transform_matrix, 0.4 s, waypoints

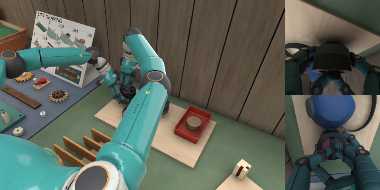R 630 -92 89, -8 8 -99, -97 21 10, 3, tips 0 -9 144, 12 11 146, -12 11 146. L 628 -88 44, 4 -60 -80, 100 7 0, 65, tips 0 42 145, 12 -40 147, -12 -40 146. Base. Camera -99 -353 691, 74 20 -64, 27 -96 2
right matrix: -0.215 -0.973 -0.083 0.630 -0.975 0.209 0.079 -0.092 -0.060 0.098 -0.993 0.089; gripper: 0.003; thumb: 0.000 -0.009 0.144; index: 0.012 0.011 0.146; middle: -0.012 0.011 0.146
left matrix: -0.057 0.997 0.043 0.628 0.794 0.071 -0.603 -0.088 -0.605 0.000 -0.796 0.044; gripper: 0.065; thumb: 0.000 0.042 0.145; index: 0.012 -0.040 0.147; middle: -0.012 -0.040 0.146
base: 0.000 0.000 0.000

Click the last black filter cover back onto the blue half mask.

right matrix: -0.216 -0.973 -0.082 0.630 -0.974 0.210 0.079 -0.092 -0.059 0.097 -0.994 0.090; gripper: 0.006; thumb: 0.000 -0.011 0.144; index: 0.012 0.013 0.146; middle: -0.012 0.013 0.147
left matrix: -0.062 0.997 0.042 0.628 0.797 0.075 -0.599 -0.087 -0.601 -0.004 -0.799 0.042; gripper: 0.068; thumb: 0.000 0.044 0.145; index: 0.012 -0.043 0.147; middle: -0.012 -0.043 0.146
